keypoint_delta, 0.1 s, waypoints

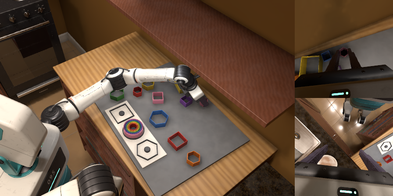R -94 738 207, 0 100 0, 21 0 98, 128. L 260 973 832, 48 85 19, 37 0 -93, 34. Base. Camera 1911, 0 75 66, 100 0 0

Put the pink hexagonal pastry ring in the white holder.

R500500500 L500480500498500504502500496 B501500500
